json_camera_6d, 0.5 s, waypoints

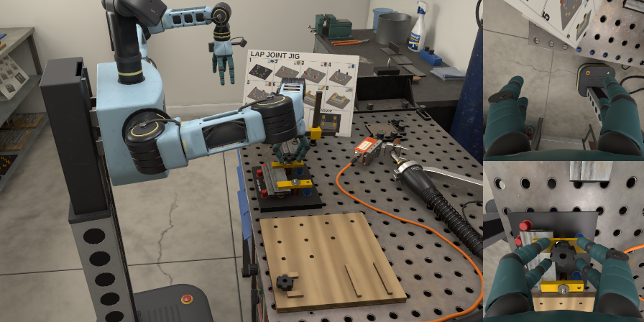R 149 -17 1336, 1 85 53, 100 -6 7, 38, tips 18 -27 131, 19 27 131, -19 27 131, -19 -27 131. L -68 -320 1597, 1 85 53, 27 50 -82, 112, tips 19 66 131, 19 -66 131, -19 -66 131, -19 66 131. Base. Camera 777, -1 -85 -53
{"right": {"position": [0.149, -0.017, 1.336], "rotation": [-0.092, -0.523, 0.848, 0.996, -0.059, 0.072], "gripper": 0.038, "thumb": [0.018, -0.027, 0.131], "index": [0.019, 0.027, 0.131], "middle": [-0.019, 0.027, 0.131], "ring": [-0.019, -0.027, 0.131]}, "left": {"position": [-0.068, -0.320, 1.597], "rotation": [0.963, -0.150, 0.225, 0.270, 0.504, -0.821], "gripper": 0.112, "thumb": [0.019, 0.066, 0.131], "index": [0.019, -0.066, 0.131], "middle": [-0.019, -0.066, 0.131], "ring": [-0.019, 0.066, 0.131]}, "base": [0.000, 0.000, 0.000]}

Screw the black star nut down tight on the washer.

{"right": {"position": [0.148, -0.017, 1.335], "rotation": [-0.854, -0.264, 0.448, 0.520, -0.456, 0.722], "gripper": 0.012, "thumb": [0.018, -0.014, 0.131], "index": [0.019, 0.014, 0.131], "middle": [-0.019, 0.016, 0.131], "ring": [-0.019, -0.016, 0.131]}, "left": {"position": [-0.068, -0.320, 1.597], "rotation": [0.963, -0.151, 0.224, 0.270, 0.504, -0.820], "gripper": 0.112, "thumb": [0.019, 0.066, 0.131], "index": [0.019, -0.066, 0.131], "middle": [-0.019, -0.066, 0.131], "ring": [-0.019, 0.066, 0.131]}, "base": [0.000, 0.000, 0.000]}
